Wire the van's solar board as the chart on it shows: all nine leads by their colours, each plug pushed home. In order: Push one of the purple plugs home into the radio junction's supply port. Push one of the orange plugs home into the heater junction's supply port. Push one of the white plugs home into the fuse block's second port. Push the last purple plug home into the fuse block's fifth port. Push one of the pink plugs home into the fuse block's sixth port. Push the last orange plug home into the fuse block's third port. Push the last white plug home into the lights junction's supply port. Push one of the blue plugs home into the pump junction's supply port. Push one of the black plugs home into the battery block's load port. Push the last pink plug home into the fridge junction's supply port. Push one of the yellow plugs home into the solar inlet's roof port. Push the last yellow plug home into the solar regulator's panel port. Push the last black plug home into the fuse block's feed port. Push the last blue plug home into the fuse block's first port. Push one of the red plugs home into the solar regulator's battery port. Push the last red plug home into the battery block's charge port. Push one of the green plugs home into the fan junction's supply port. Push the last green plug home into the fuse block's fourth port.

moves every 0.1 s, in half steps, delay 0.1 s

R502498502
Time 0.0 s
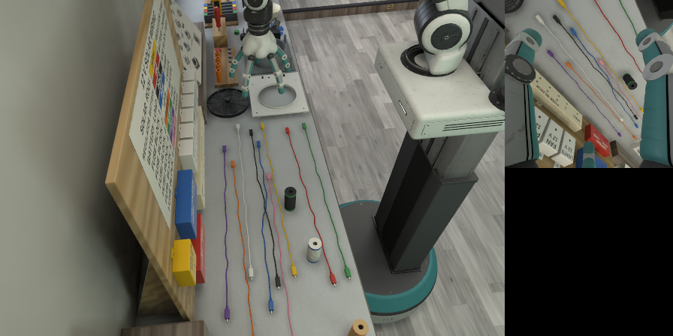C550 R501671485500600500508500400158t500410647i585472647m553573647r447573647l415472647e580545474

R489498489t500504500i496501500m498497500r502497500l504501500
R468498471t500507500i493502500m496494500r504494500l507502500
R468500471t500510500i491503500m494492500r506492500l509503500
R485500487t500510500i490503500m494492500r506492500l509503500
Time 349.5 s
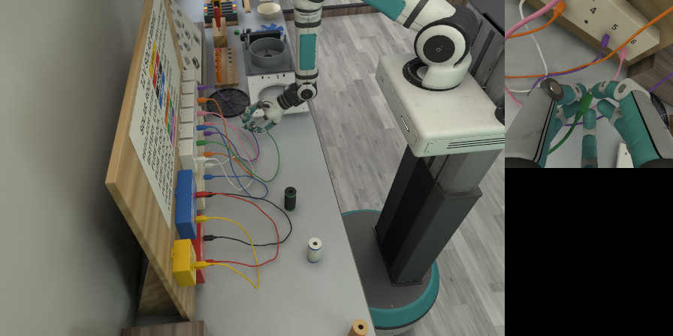C550 R487735501421562500518524595022t500481647i518494646m511516647r489516646l482493647e543594498

R422516449500488502500r498484494
R421516461
R430514476r497484494
R443510485
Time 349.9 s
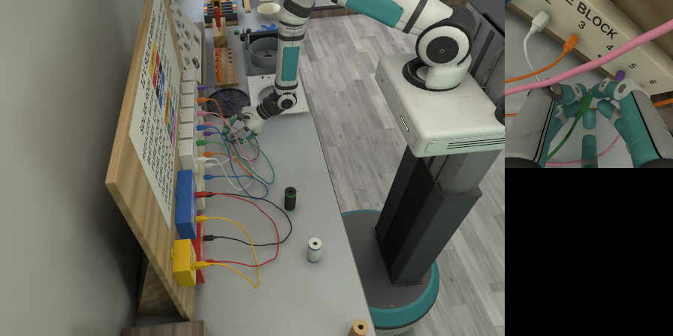C550 R469739491421561493511524596022t500481647i518494646m511516647r489516647l482493647e536600489

R464504495l507515494
R486500499r497483494
R500498500500500500500
R502498500
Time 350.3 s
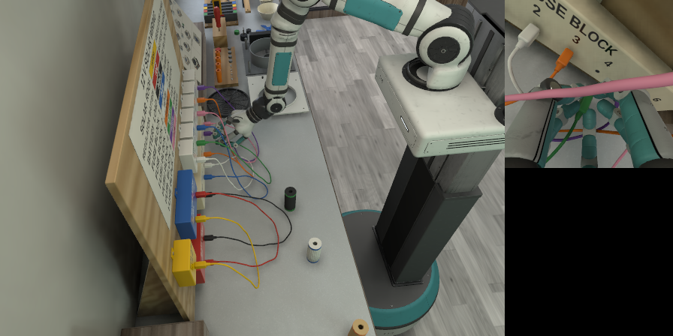C550 R462740490421561493511524596023t500481647i518494646m511516647r489517647l482493647e533603486

hold
hold
hold
R490498499r497482494l508516494
R482498498
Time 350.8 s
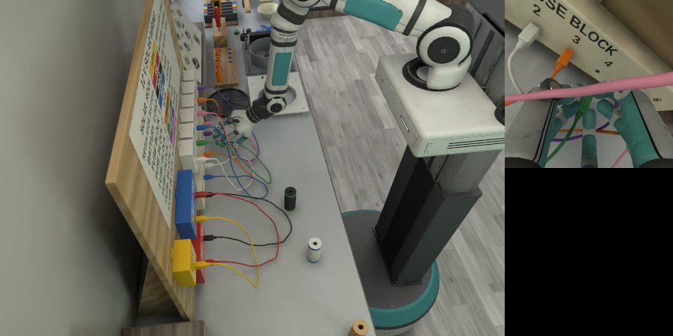C550 R462740490421561493511524596022t500481647i518494646m511516647r489516647l482493647e533603486

R486498499l508516493
Rr498482493
hold
Rr497481492
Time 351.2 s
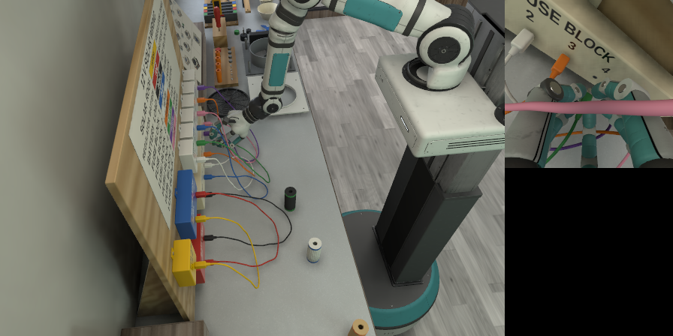C550 R459740490421561493511524596022t500481647i518494646m511516647r489516647l482493647e532603485

hold
R502498498l508517492
hold
R492498497r497481492
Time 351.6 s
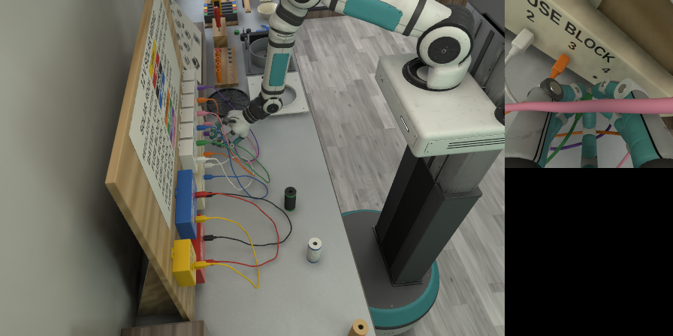C550 R459740490421561493511524596022t500481647i518494646m511516647r489516647l482493647e532603485

R480498496
R480498498r497481491
R486498499
R488498499l509518492
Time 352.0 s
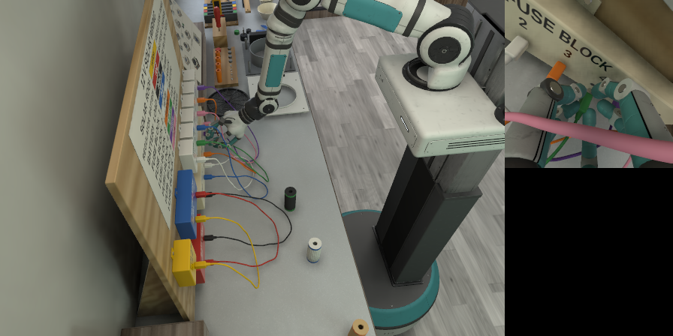C550 R455740489421561493511524596022t500481647i518494646m511516647r489516647l482493647e532604484

R492498499
R494498499
R494498499
R494498499500500504500r497480492
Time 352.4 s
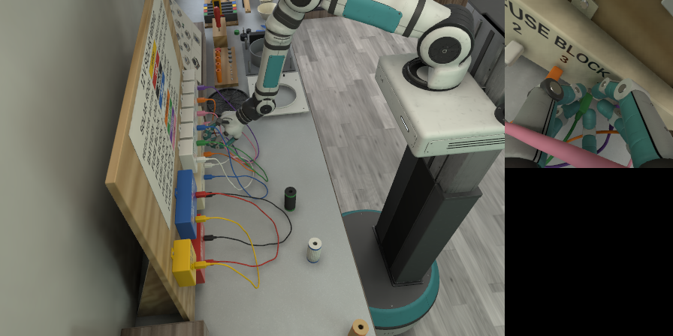C550 R453740489421562493511524596022t500481647i518494646m511516647r489516646l482493647e531605483

R496498502499500508500
R496496502499500516500
R496496500498500526500l509518492
R496498500498500530500
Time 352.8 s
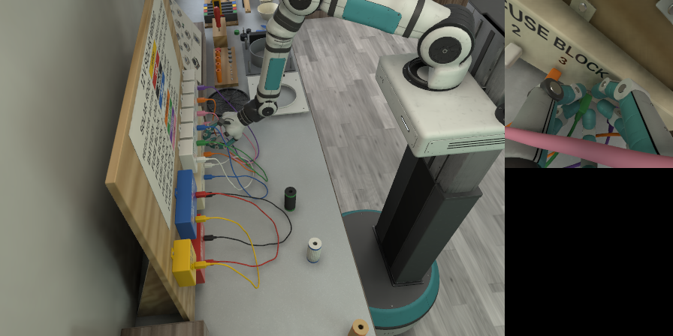C550 R453740489417555493509526596023t500481647i518494646m511516647r488516647l481494647e531607484

R496498502498500528500
R494496501498500520500r498479491l510518491
hold
hold
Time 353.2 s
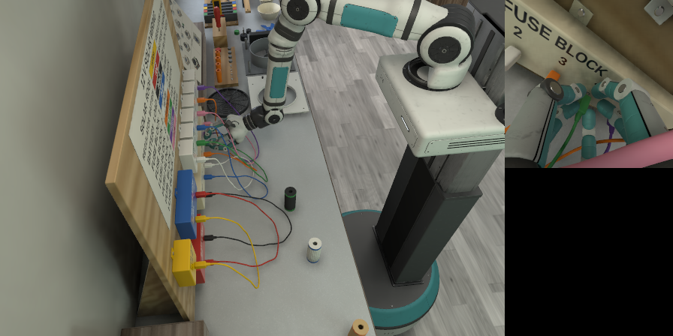C550 R453741489410542492505529596023t500481647i518494646m511516647r488517647l481494647e531615486

R494494500t500503500i499500501m499497500r499488496l506510496
R496496500t500499500i501500501m501501500r499494498l503505498
R498496500t500495499i505498500m503504499r497497498l499504498
Rt500491500i507498500m505507500r495500498l496503498
R506498502t500493500m505506500r494500498l495503498
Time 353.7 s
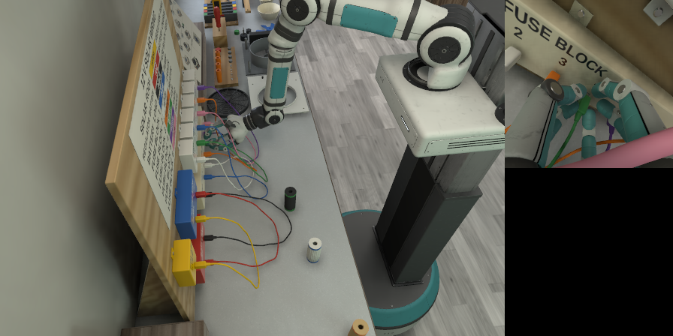C550 R453740489409541492505529596024t500480647i519494647m511516647r487518647l479493647e531615486

R514502501500500504500m503504500r495500498l496503498
R524508502499500506500i502499500r496500499l497502499
R526512502499500506500t500503500i498501500m498498500r499502501l498500501
R522512502499500508500t500507500i494502500m496495500r500505502l497496502
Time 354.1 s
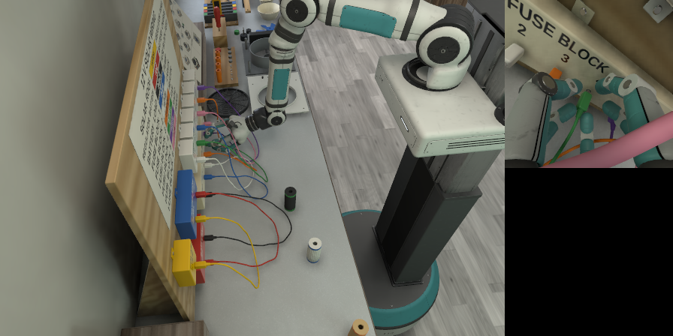C550 R455741489408539492504529596036t500473647i525492647m516521647r482519645l475495645e531617487

R518514502499500508500t500510500i491503500m494492500
R510512501t500511500i489503500m493491500r500503501l499497501
R506508501500500502500t500506499i494502499m497495499
R502504500t500505499i494502499m497495499r500501500
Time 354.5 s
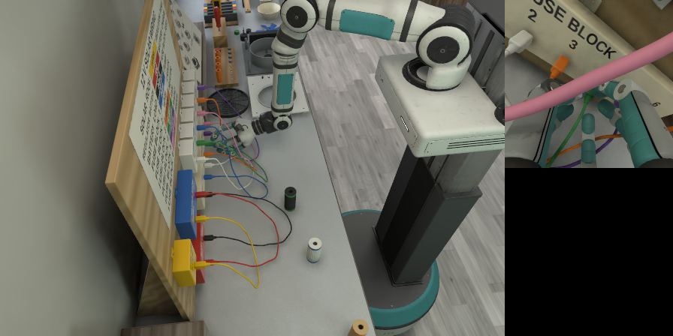C550 R459744490407535492503529596026t500483647i518494647m511515647r483523646l472492647e531622489

Rt500503499i496501498m498496498r503496499l505501499
R498498500t500506497i492503496m495493496r506492497l510503496
R496494500t500501500i499500500m499499500r501498500l503501500
R492492499i500500501m500500501r502498501l503501501
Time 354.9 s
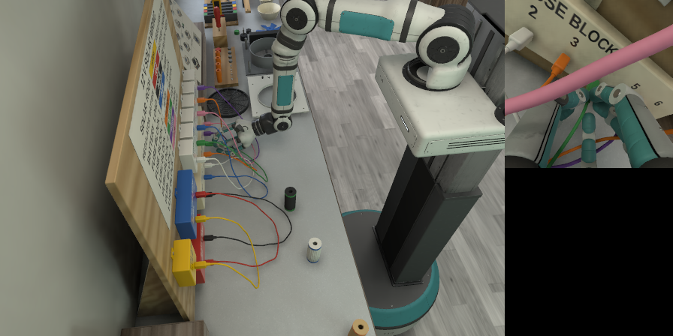C550 R458745490406534492502529596016t500489646i512496646m507510645r485520646l476492646e531623489

R488494499r502497502l504501502
R482496498r505493501l508503501
R478496498m501500501r507491500l510503500
R474496500t500501500i495501498m498496499r502497498l503501498
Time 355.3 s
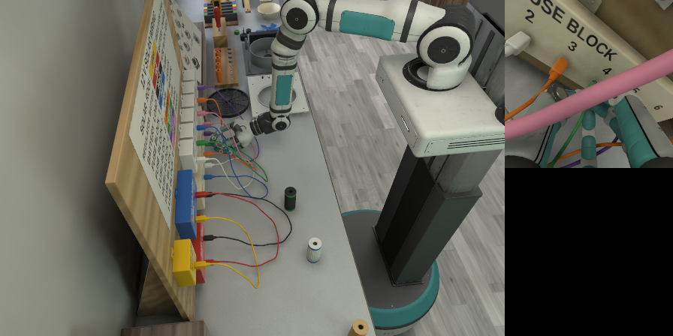C550 R457744489407535492503530596013t500490645i512497647m506511646r488517647l481494647e531622488

R474496502t500504499i490502496m496492496r503496496l505502496
R476498502t500505498i490502495m495489494r502497495l504501495
Ri491503495m494488493r503496496l505501496
R488502501t500505498i490503494m494487492r504495496l505501497
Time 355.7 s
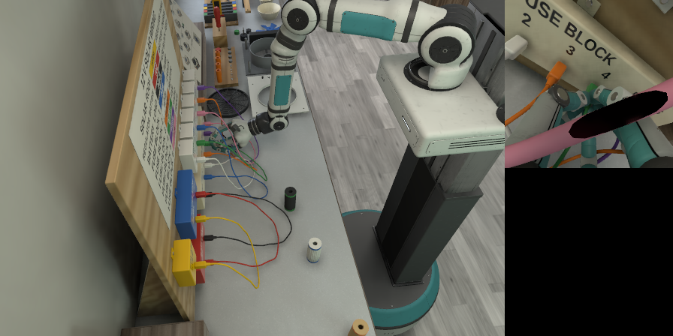C550 R455744489406534492502529596008t500492644i509498646m506512647r491512645l487496644e531623488

R494502501
R498502502t500498500i497500496m498493495r501499498l500500499
R500502502t500486502i510496500m506504499r495507501l490497502
R502502502t500484502i519493501m512512500r491513503l484495503
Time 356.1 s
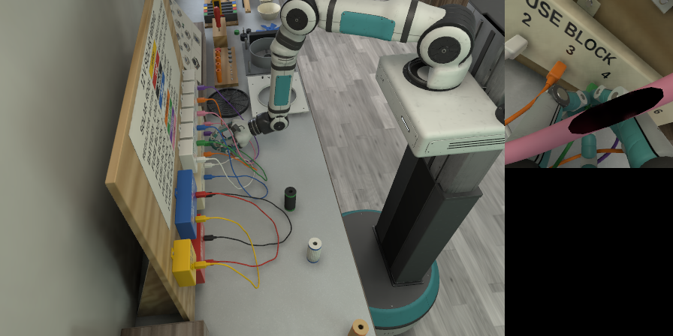C550 R456744489406534492502529596009t500491644i510498645m506512647r491512644l487496643e531623488

R506498501t500479503i520493502m512514501r491513503l485495503
R512488501500500496500t500486501r492510502
R518476502501500492500t500493500i506498500m504505500r494507501
R522460502501500492500t500498500
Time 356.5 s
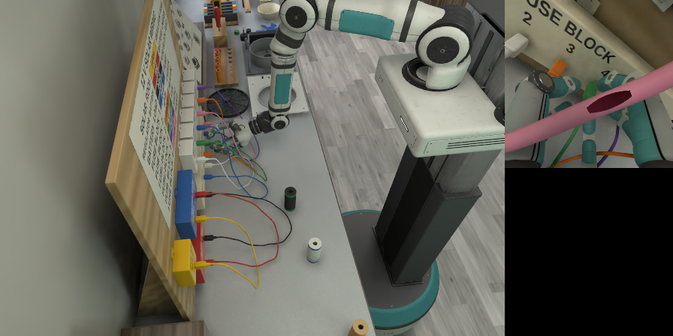C550 R457743490407536492503529596045t500470647i529491647m518524647r482525646l471491647e531621488

R524454502501500492500r499501500
R514468501r502498500
hold
hold
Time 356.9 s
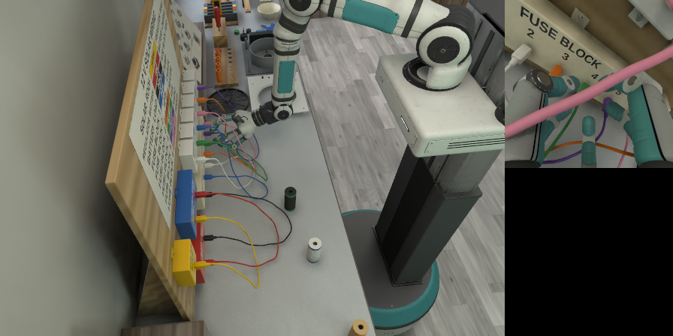C550 R461736490409540492504529596047t500469647i529491646m518525646r481527647l471491647e532610489

R502498500
hold
R518496502
R546496504
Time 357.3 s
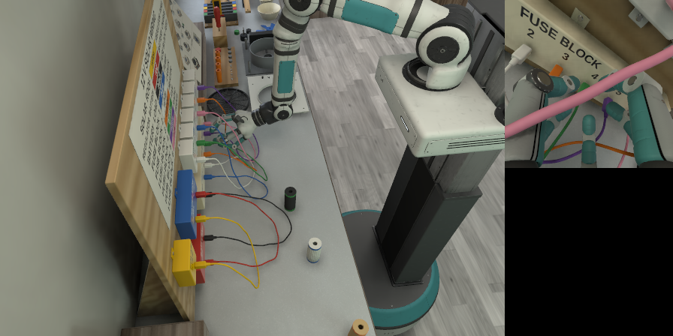C550 R461736490409540492504529596046t500469647i529491646m518525646r482525647l471491647e532610489

R568494508
R579494511
R582494509500500500500
R582492509
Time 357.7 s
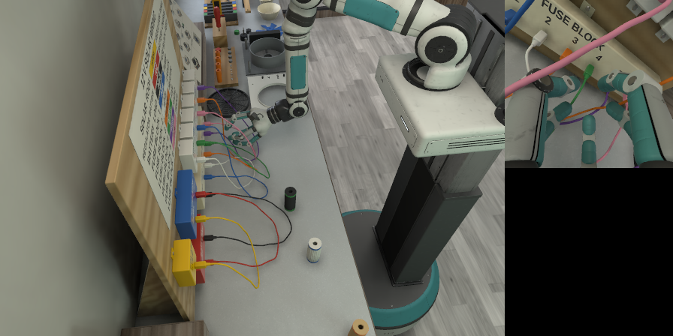C550 R476735492409541492505529596046t500469647i529491646m519525646r482525647l471491647e536608494

R582490503500500498500
R583490495501500494500
R580488483501500488500
R577482470501500484500
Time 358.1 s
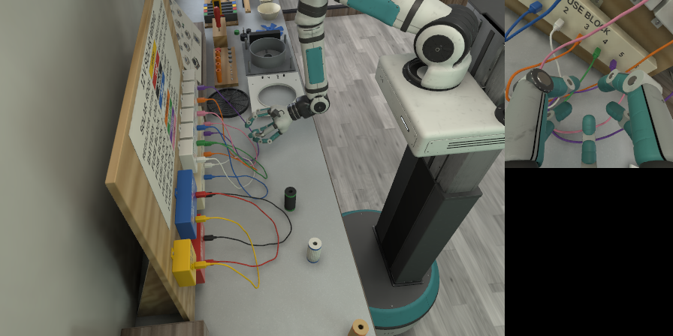C550 R494733492411544493506528596046t500469647i529491646m519525646r482525647l471491647e541605502

R571480462502500482500
R566480459502500480500
R557482461502498482500
R549484466501500484500
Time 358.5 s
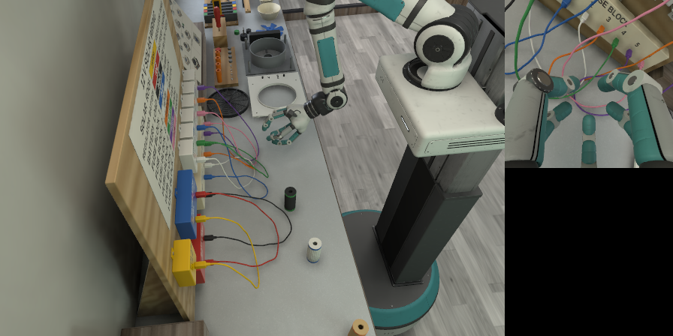C550 R509730484418556493510526596046t500469647i529491646m519525646r482525647l471491647e543596501

R534488477501500490500
hold
hold
hold
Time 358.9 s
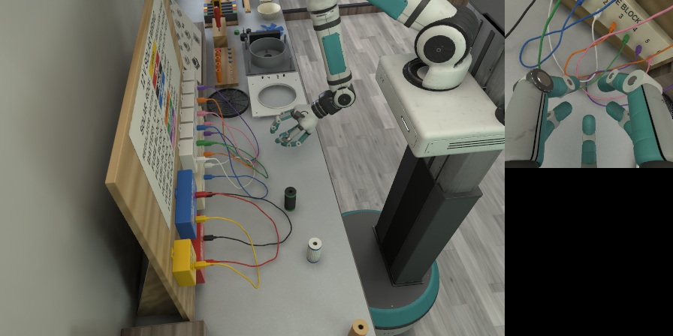C550 R515728479421561493511524596046t500469647i529491646m519525646r482525647l471491647e544591497

R502500500
hold
hold
hold
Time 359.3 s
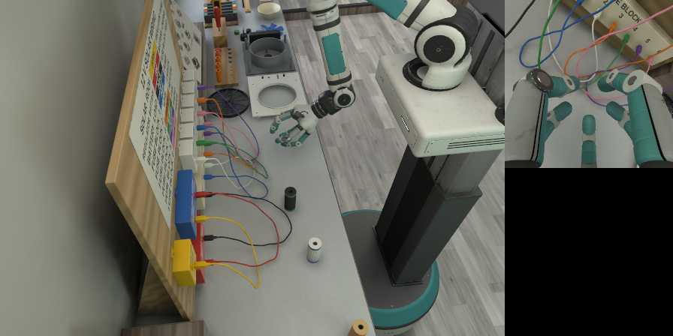C550 R515728480421561493511525596046t500469647i529491646m519525646r482525647l471491647e544591498

hold
hold
hold
hold
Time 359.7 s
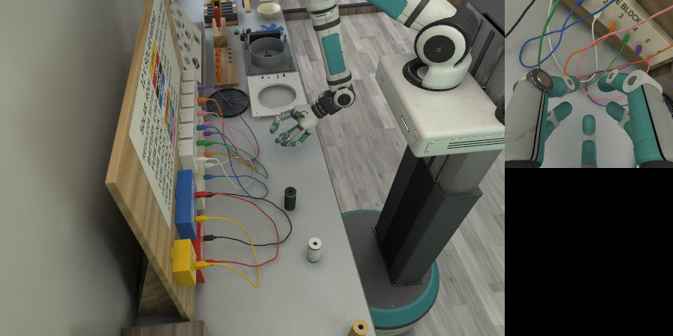C550 R515728480421561493511525596046t500469647i529491646m519525646r482525647l471491647e544591498

hold
hold
hold
hold
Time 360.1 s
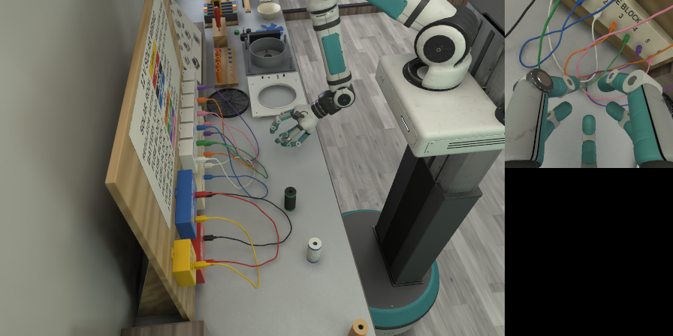C550 R515728480421561493511525596046t500469647i529491646m519525646r482525647l471491647e544591498

done
